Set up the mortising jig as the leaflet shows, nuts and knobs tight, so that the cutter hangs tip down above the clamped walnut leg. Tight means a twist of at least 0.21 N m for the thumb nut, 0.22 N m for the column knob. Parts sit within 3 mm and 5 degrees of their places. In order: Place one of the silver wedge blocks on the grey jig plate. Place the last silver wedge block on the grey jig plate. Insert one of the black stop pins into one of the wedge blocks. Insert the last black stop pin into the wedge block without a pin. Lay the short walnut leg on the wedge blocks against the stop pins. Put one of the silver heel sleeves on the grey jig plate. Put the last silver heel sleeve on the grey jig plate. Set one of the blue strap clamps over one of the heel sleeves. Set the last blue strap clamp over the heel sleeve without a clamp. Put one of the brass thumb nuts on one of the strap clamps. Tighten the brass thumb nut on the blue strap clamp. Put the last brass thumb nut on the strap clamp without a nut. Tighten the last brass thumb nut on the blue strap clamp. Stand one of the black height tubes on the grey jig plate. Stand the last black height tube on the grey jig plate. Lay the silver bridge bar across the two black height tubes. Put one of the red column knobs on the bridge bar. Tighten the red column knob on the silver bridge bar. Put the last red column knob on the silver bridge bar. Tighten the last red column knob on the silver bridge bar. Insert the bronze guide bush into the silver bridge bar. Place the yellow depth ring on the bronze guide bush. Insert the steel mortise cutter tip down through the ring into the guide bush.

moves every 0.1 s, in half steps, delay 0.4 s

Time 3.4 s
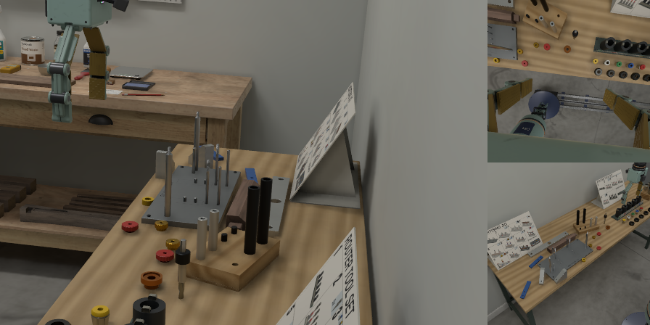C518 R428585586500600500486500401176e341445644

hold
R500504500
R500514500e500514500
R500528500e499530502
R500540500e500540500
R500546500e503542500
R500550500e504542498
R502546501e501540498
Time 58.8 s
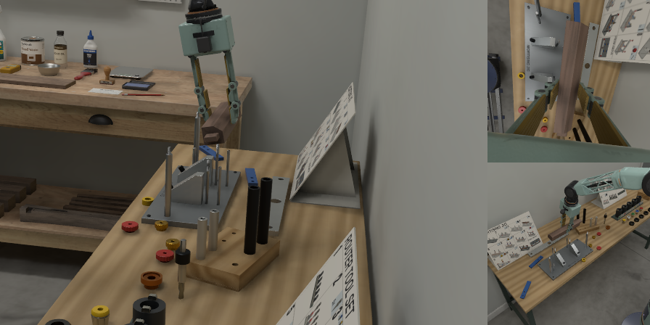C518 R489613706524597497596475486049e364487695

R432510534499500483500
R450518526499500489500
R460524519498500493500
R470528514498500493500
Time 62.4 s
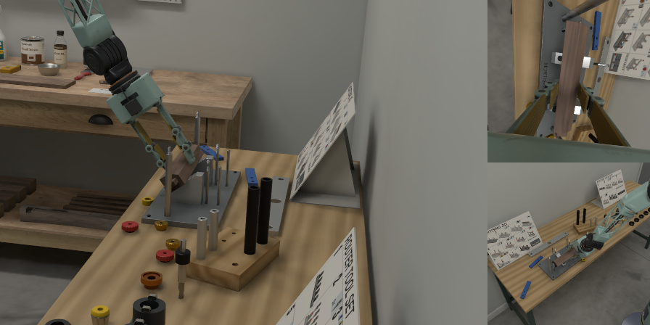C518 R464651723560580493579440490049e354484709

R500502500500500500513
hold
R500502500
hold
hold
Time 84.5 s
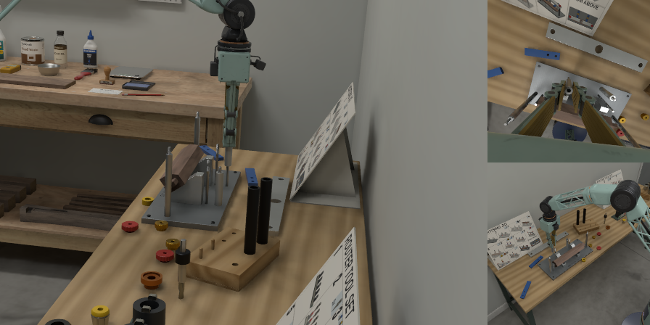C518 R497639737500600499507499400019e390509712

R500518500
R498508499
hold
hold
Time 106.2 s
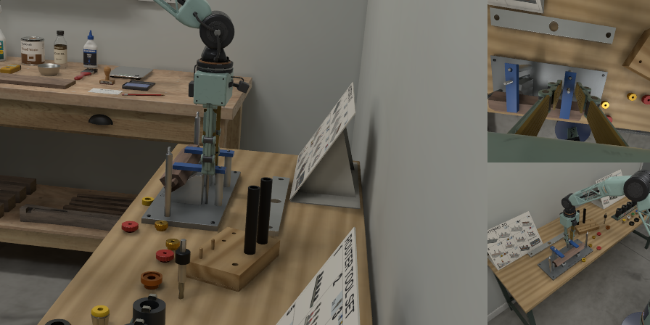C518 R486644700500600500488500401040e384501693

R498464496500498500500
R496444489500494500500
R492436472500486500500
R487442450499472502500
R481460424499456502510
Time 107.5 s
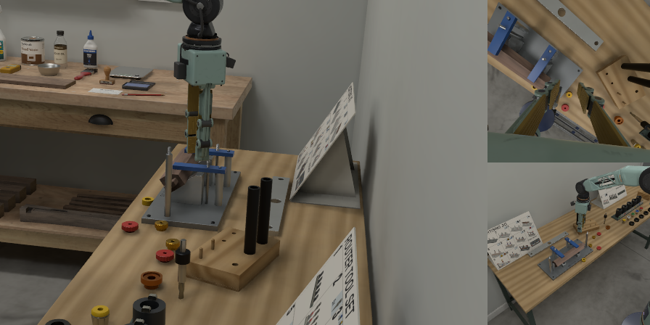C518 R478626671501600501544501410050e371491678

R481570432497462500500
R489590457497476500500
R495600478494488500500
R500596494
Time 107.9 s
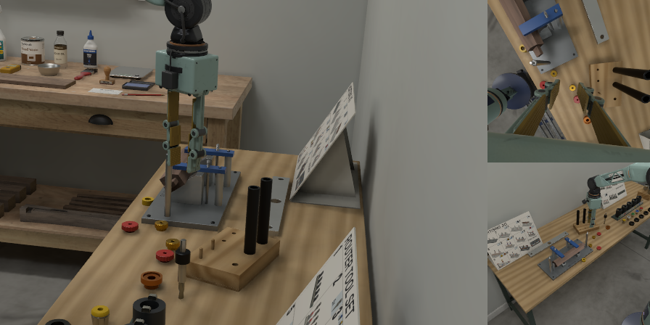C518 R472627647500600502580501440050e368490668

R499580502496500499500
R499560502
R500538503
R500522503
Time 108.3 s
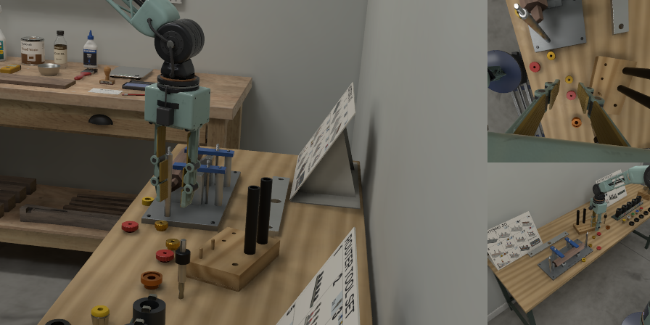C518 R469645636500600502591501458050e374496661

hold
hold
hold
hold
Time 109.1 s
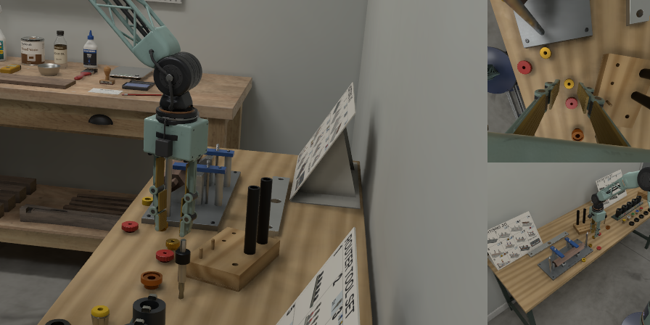C518 R469660636500600500591500458050e380500660

R500532500
R500518500
R500506500
R500504500
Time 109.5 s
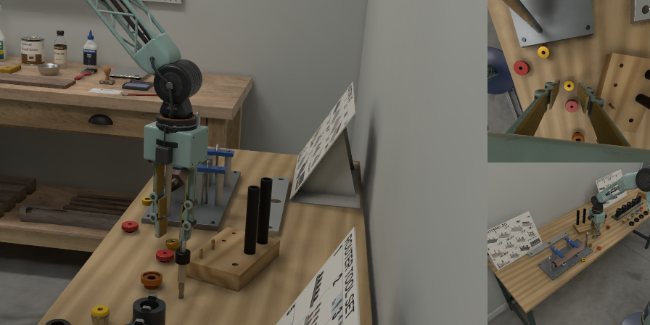C518 R469665636500600500591500458050e383502659

hold
R500500500500500500460
R500498500500500500460
R500500500500500500460
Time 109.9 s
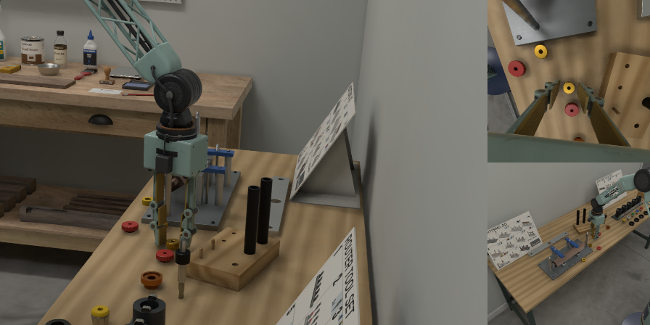C518 R469669636500600500591500458050e385504659

R500500500500500500460
R500500500500500500468
hold
hold
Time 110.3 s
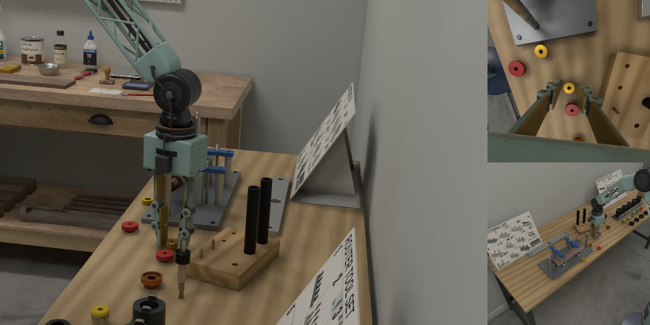C518 R469669636500600500591500458035e385504659

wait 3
R500488500
R500474503500498500500
R504450511500490500500
R506436524500480500500
R510430547502464501500
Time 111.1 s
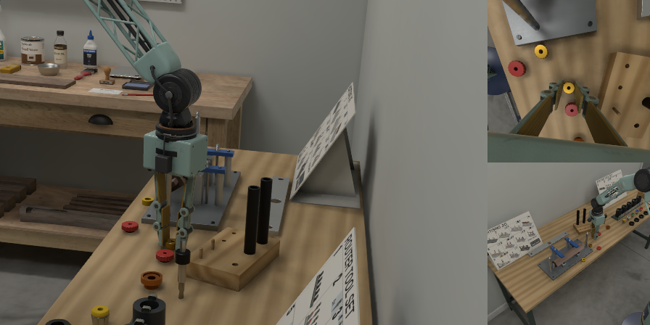C518 R469669636500600500591500458031e385504659

R517434567502448501500
R521436578500438503500
R521436581500434503500
R520434582502434501500
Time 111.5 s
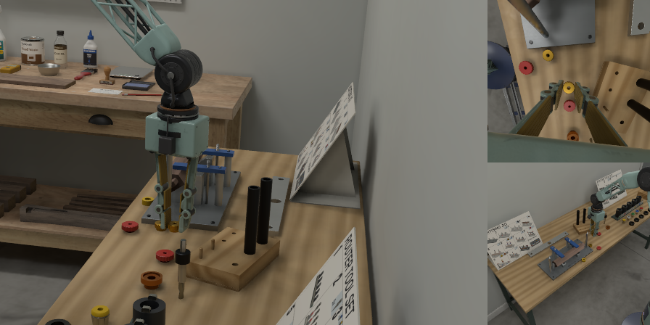C518 R470659639501600500594499466031e380500661

R520436582503434500500
R523436582503434500500
R523436582503434500500
R523436582503434500500
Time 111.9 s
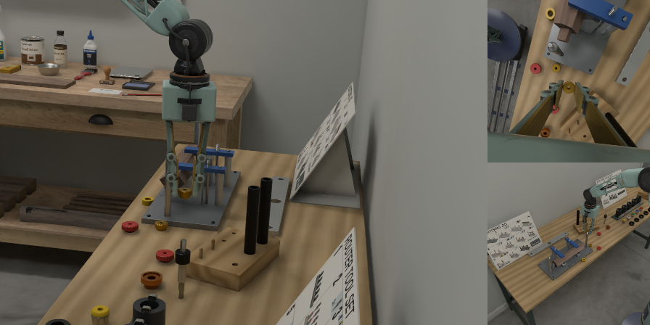C518 R474642657500600499599500517031e376495671

R521436581503434500500
R520442579502436501500
R519454576502438501500
R518478565503446500500
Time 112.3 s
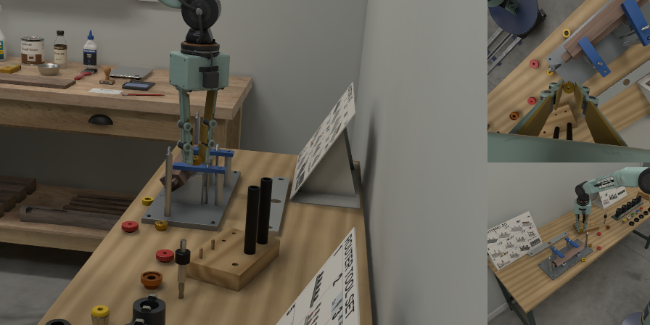C518 R479628676500600499578500563031e372492680

R514504551503458500500
R509536536503470500500
R506558524503482500500
R505560510503492500500
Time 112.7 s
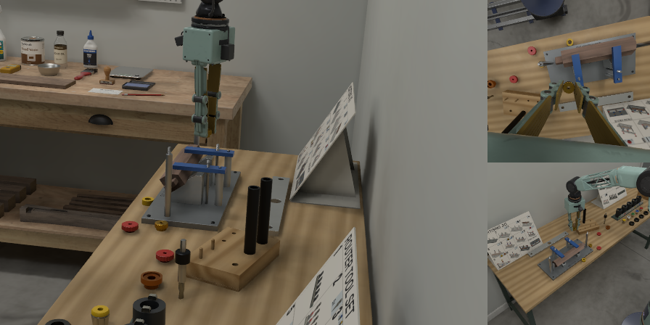C518 R483616693500600499539501592031e371492688

R500546503
R500528500
R500514500
R498506499
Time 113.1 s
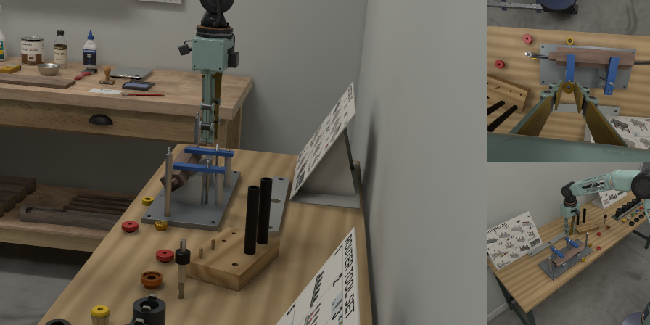C518 R485623700500600499520501598031e376494692

hold
hold
R500498500
R500500500
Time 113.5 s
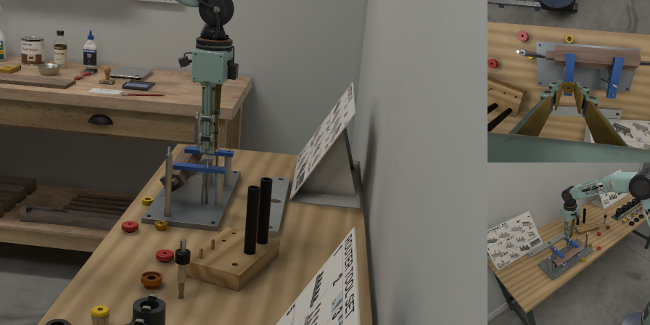C518 R485631700500600500519500598031e378496692

R500508500
R500516500
R500520500
R500520500
R503518500
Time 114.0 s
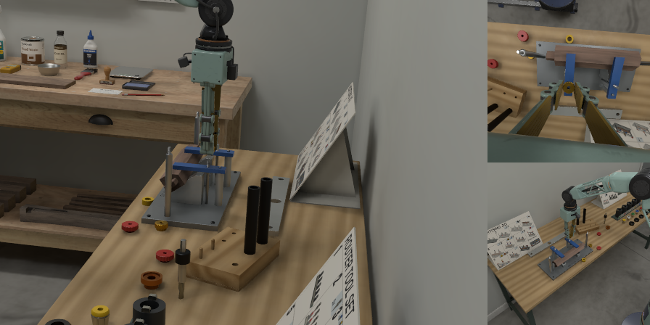C518 R485631700500600500519500598031e378496692

R502516501
R500516500
R498514499
hold
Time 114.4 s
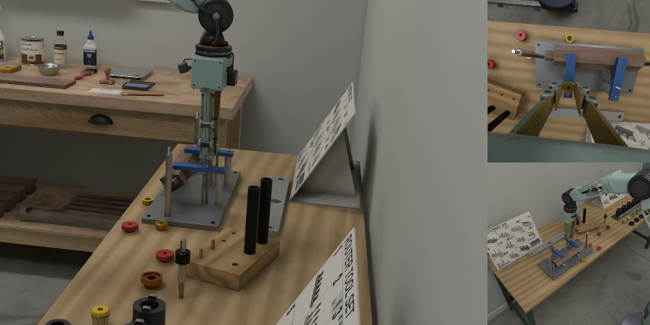C518 R485635700500600500519500598031e380497692

R500502500
hold
hold
R500502500500520500500
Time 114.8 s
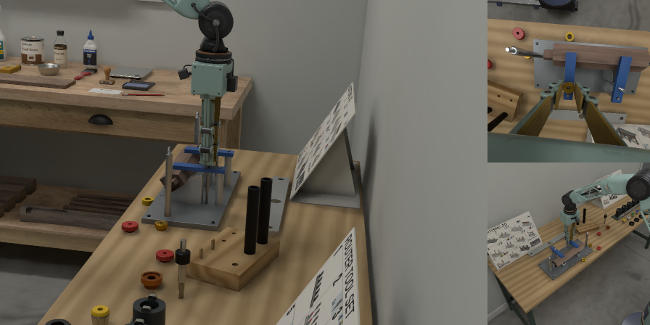C518 R485639700500600500519500598031e381498693

R500502500500542500500
R500502500500562500500
R500502500500576500500
R498502499500580500500
R498502499500580500500
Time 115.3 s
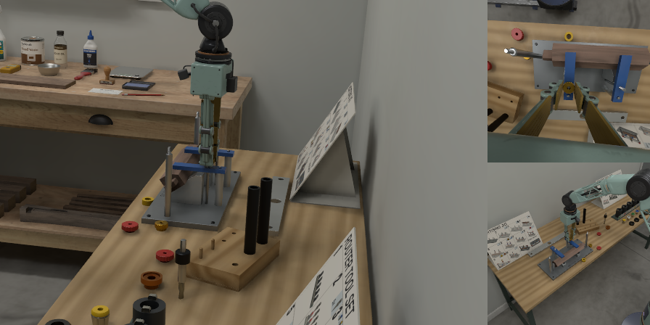C518 R485639700500600500525500597031e381498693

R498502499500578500500
R500502500500580500500
R500502500500580500500
R498502499500580500500
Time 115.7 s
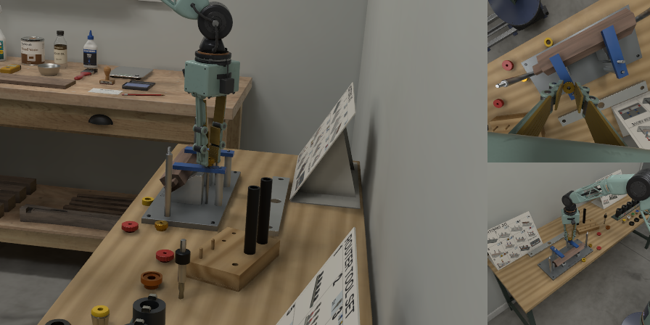C518 R485639700501600500572500570031e381498693

R498502499500580500500
R498502499500580500500
R497502500500580500500
R497502500500578500500
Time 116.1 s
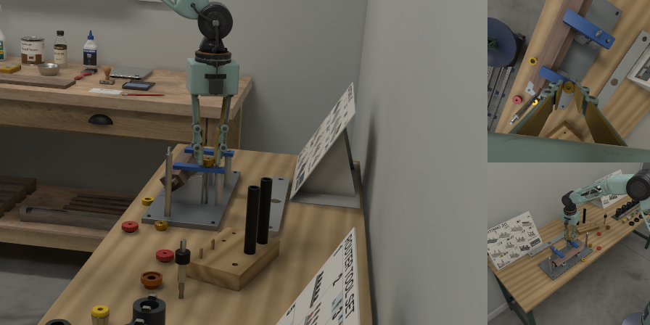C518 R485639700500600500599500515031e381498693

R497502500500578500500
R497502500500580500500
R497502500500580500500
R499502502500580500500
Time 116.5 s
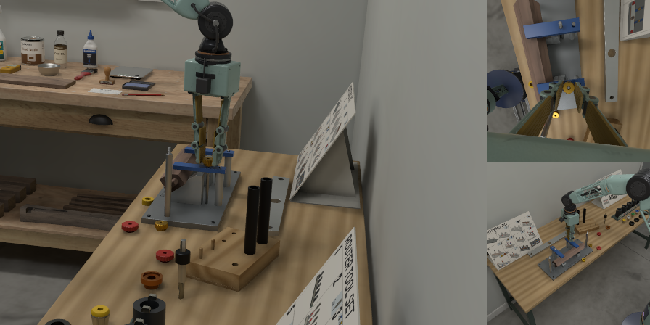C518 R485639700500600500589499455031e381498693

R499502502502580501500
R499502502502580501500
R499502502500580500500
R499502502500578500500
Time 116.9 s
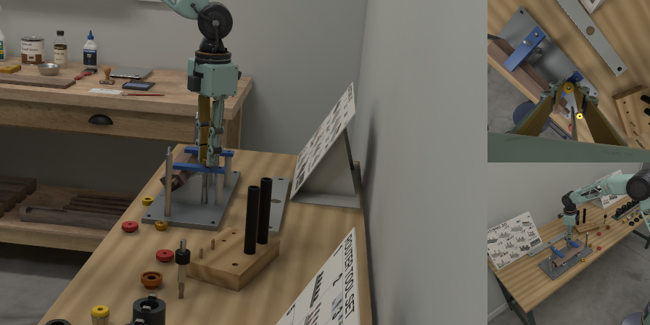C518 R485639700500600500553499415031e381498693

R499502502502578501500
R499502502502580501500
R499502502502580501500
R499502502500580500500
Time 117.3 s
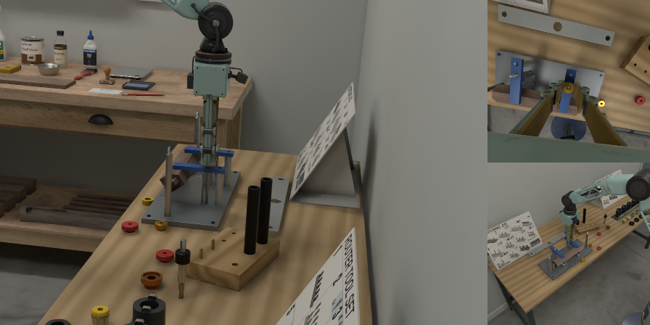C518 R485639700500600499486499401031e381498693

R499502502501580498500
R499502502501580498500
R500500500502580501500
R500500500502580501500
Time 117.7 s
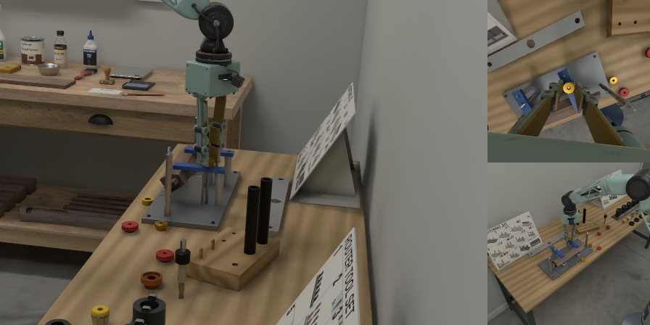C518 R485639700500600500432500427031e381499693

R500500500502578501500
R500500500500578500500
R500500500500580500500
R500500500500580500500
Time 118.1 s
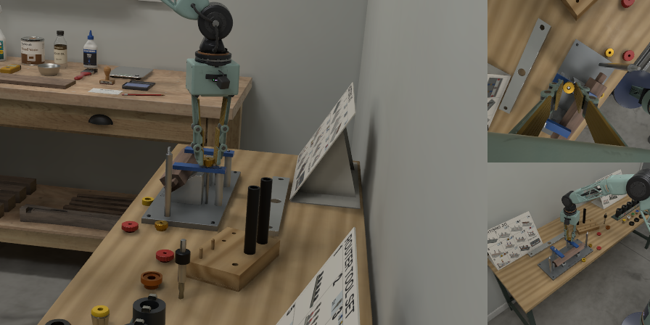C518 R485639700500600500402500481031e381498693

R500500500500580500500
R500500500500580500500
R500500500500576500500
R500500500500566500500
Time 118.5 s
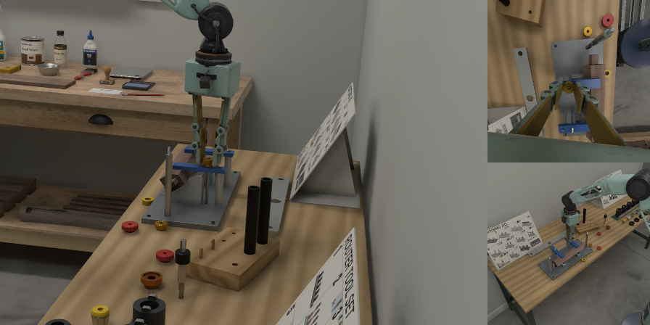C518 R485639700500600500406500534031e381499693

R500500500500552500500
R500500500500530500500
hold
R500500500500502500500
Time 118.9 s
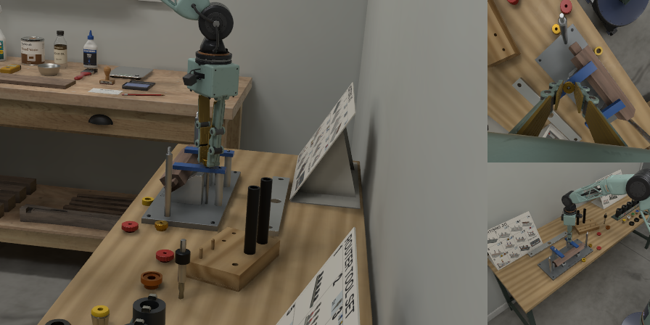C518 R485639700500600500449500586031e381498693

hold
hold
R500500500500500500515
R500500500500500500510
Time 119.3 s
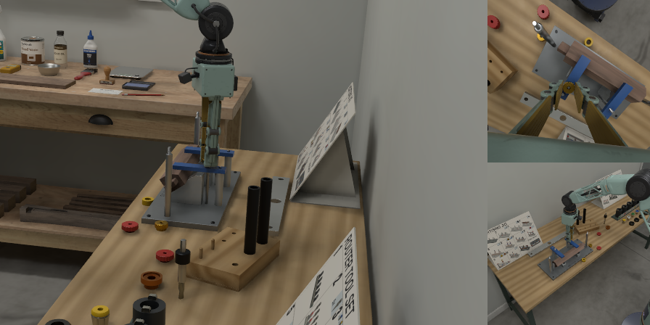C518 R485639700500600500472500596031e381499693

hold
hold
hold
hold
R500500500500498500500
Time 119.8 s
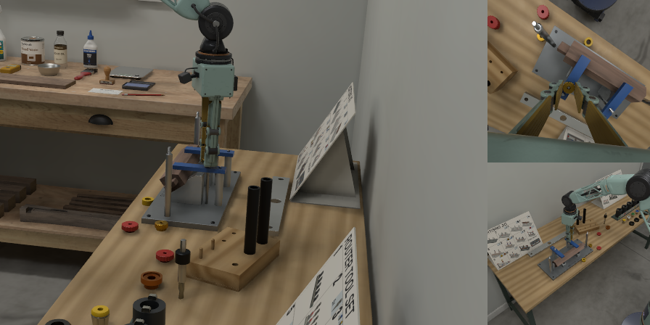C518 R485639700500600500473500596031e381498693

R500500500500482500500
R500498500500462500500
R500498500500444500500
R499498502500430500500
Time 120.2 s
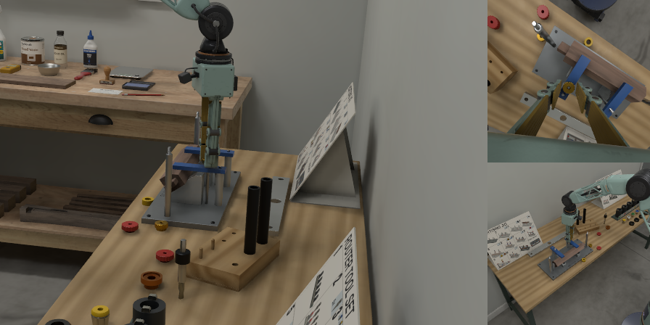C518 R485639700500600500473500596041e381498693

R500500500500422500500
R498500499500422500500
R500500500500422500500
R500500500500422500500
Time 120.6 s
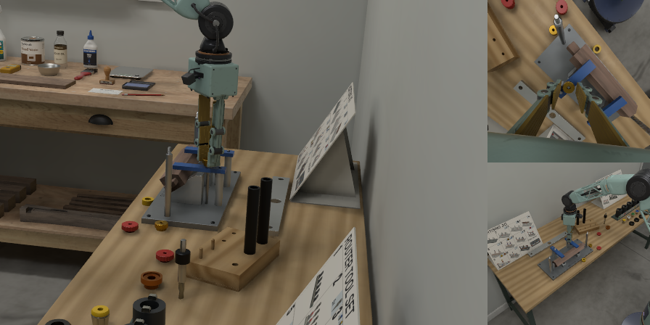C518 R485639700500600500442500582041e381498693

R500500500500422500500
R500500500500422500500
R500500500500422500500
R500500500500422500500
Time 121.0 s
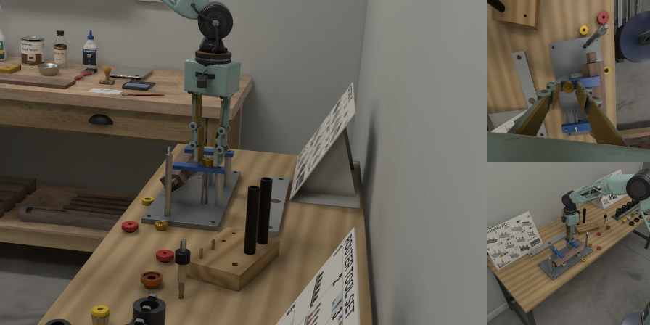C518 R485638700500600500406500534041e381498693

R500500500500422500500
R500500500500424500500
R500500500500424500500
R500500500500422500500
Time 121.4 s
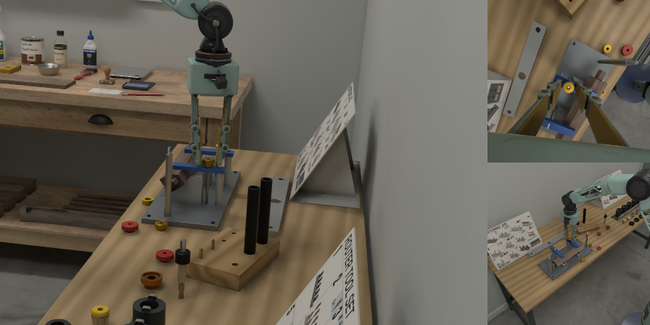C518 R485639700500600500403500474041e381498693

R500500500500422500500
R500500500500422500500
R500500500500422500500
R500500500498422499500
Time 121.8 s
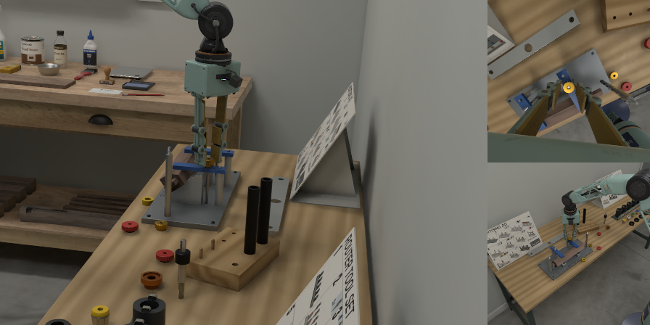C518 R485638700500600500435500424041e381498693

R500500500498422499500
R500500500500422500500
R500500500500424500500
R500500500500424500500
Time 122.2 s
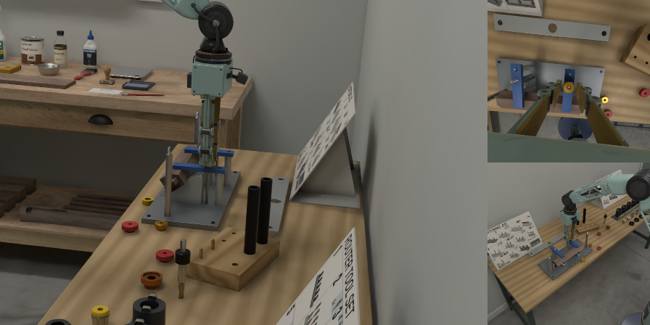C518 R485638700500600500491500400041e381498693

R500500500500422500500
R501500498500422500500
R500500500500422500500
R500500500500422500500
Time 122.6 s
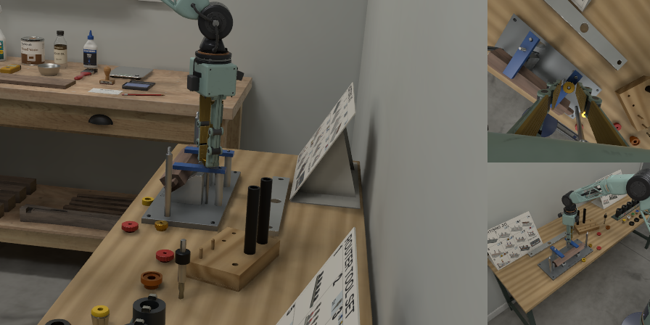C518 R485639700500600500542500409041e381498693

R500500500500422500500
R500500500500422500500
R500500500500422500500
R500500500500424500500
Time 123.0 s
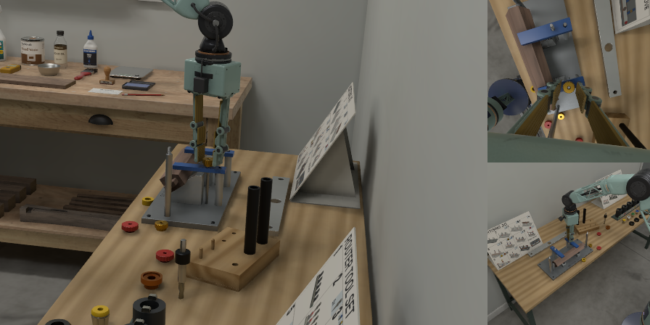C518 R485638700500600500590500456041e381498693

R500500500498424499500
R500500500498422499500
R500500500500422500500
R500500500500422500500
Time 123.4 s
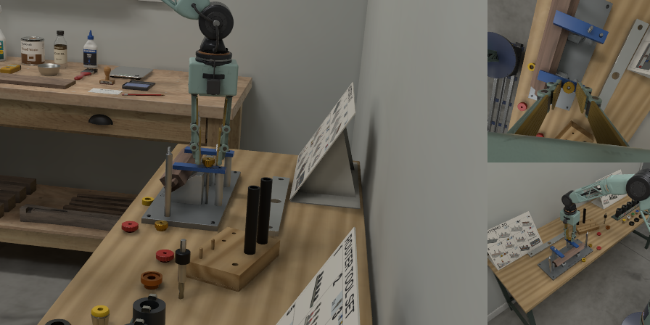C518 R485639700500600500599500516041e381498693

R500500500500422500500
R500500500500422500500
R500500500500430500500
R500500500500444500500
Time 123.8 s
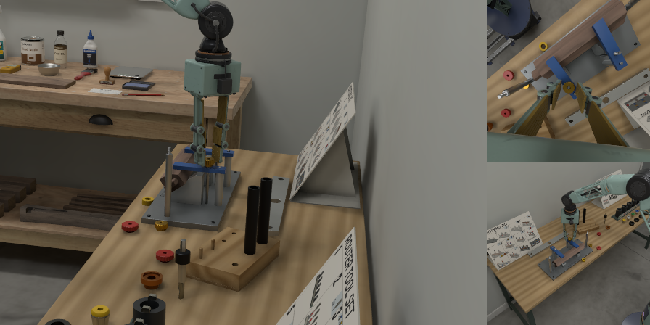C518 R485638700500600500572500569041e381498693

R500500500500464500460
R500500500500484500500
hold
hold
